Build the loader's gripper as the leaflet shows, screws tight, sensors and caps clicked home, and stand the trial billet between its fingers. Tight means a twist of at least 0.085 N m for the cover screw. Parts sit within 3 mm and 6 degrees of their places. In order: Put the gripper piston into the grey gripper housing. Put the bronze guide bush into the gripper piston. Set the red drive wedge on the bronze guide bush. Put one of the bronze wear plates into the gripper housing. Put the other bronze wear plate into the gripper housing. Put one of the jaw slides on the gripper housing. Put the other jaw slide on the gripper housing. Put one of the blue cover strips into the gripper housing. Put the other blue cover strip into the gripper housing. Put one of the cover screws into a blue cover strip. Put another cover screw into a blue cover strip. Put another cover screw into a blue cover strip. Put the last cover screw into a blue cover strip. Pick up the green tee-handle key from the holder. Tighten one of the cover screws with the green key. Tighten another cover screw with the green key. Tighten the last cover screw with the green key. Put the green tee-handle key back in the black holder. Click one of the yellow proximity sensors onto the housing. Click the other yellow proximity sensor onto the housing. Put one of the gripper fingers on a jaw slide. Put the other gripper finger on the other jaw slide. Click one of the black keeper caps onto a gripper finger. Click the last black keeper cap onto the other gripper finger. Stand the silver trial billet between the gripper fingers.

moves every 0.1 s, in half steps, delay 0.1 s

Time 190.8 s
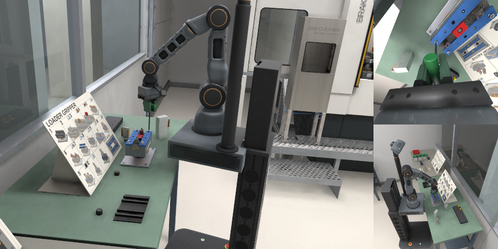C520 R464613598500600500433500426016e530510596

R500500500
R500502500
R500508500
R500514500500508500500
R498510498500548500500
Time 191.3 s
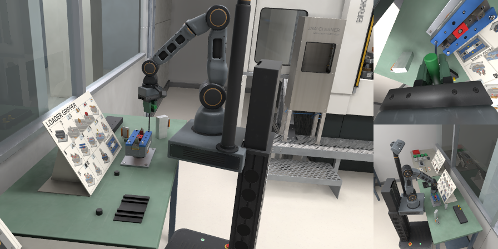C520 R464615598500600500432500427016e529510596

R500504498500594500500
R500500498500614500500
R500500500498618500500
R498500500498620500500
R496500500500620498500
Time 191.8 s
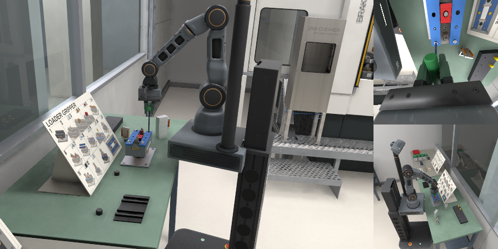C520 R464615598500600500402499519016e528510596

R496500500500618498500
R498500500500618500500
R500500502500618502500
R500500502500618502500
R500500502500618502500
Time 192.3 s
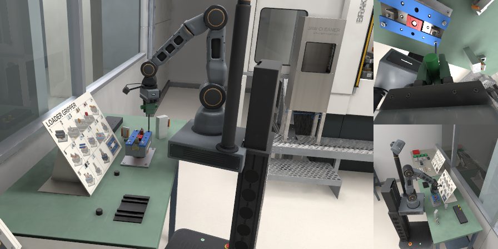C520 R463615598500600501474500597016e528510596

R498500502500618500500
R500500502500620500500
R502500502500620502500
R502500502500618502500
R500500502500618500500
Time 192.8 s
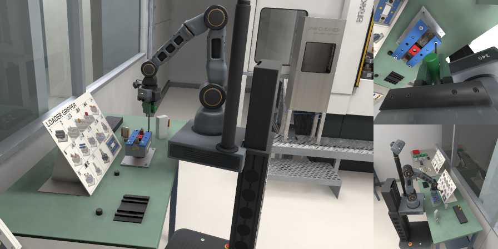C520 R463615598500600500582500557016e528510596

R502500502500618500500
R502500502500618500500
R502500502500620500500
R502500502500620500500
R502500500502620500500
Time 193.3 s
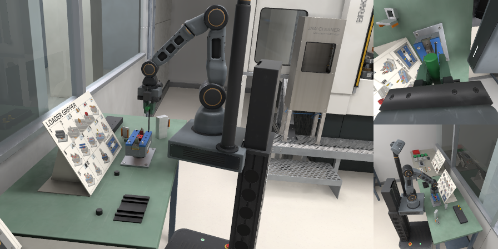C520 R464615598500600500587500450016e528510596

R502500500502618500500
R502500500500618500500
R502500500500610500500
R502490500500562500500
R500482500502502498500
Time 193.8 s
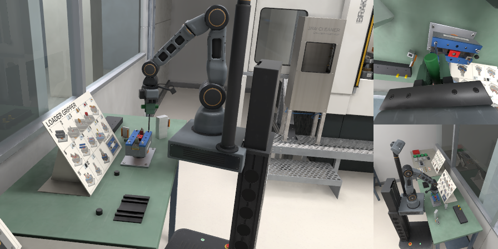C520 R464615598500600500523500403016e529510596

R500488500502444498500
R500498502500404500500
R498502502500386500500
R498500500500384500500
R498500500500384498500
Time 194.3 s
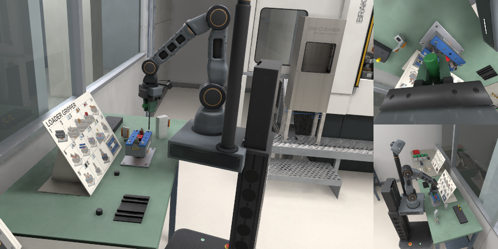C520 R464613598500600501587500451016e530510596

R498500500500384498500
R498500502498382500500
R498500502498384500500
R498500500500384500500
R498500498500382500500
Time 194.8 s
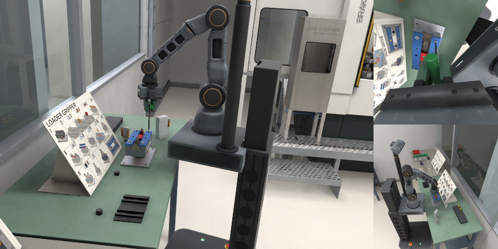C520 R463613599500600500583500555016e529510596

R500500498500384500500
R500500498500384500500
R500500498500384500500
R500500498500382500500
R500498500500382500500
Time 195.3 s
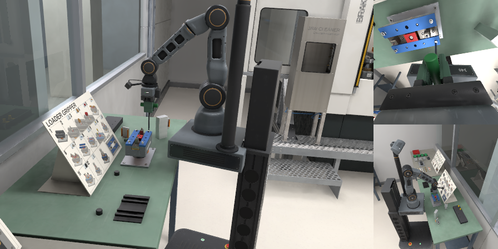C520 R463613598500600500488500599016e529510596

R502498498502384500500
R502500496502384500500
R502500498500382500500
R500500500500382498500
R502500502500384500500
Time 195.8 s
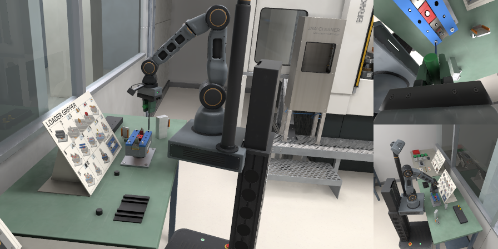C520 R463613598500600501406500534016e529510596

R502500500500384500500
R502500500500382500500
R502500500500384500500
R502500502500392500500
R502498502500432500500
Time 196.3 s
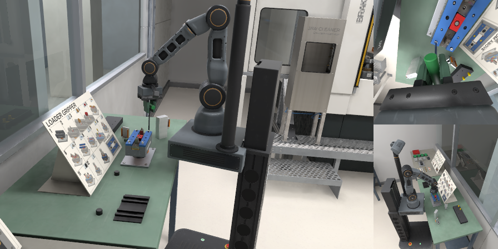C520 R464613598500600500425500434016e530510596

R500498500500476500500
hold
hold
R500508500
R500516500500508500500
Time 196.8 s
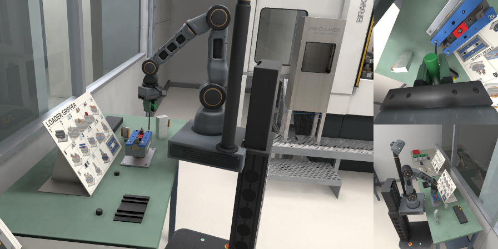C520 R464614598500600500433500426016e530510596

R498512500500548500500
R500504498500592500500
R498500498500614500500
R498500500498618500500
R498500500498620500500
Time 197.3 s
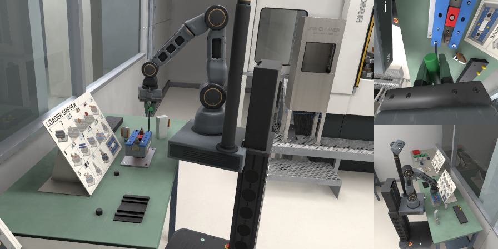C520 R463615598500600501400500497016e528510596

R498500500500620500500
R498500500500618500500
R498500502498618500500
R498500502498618500500
R498500502500618500500
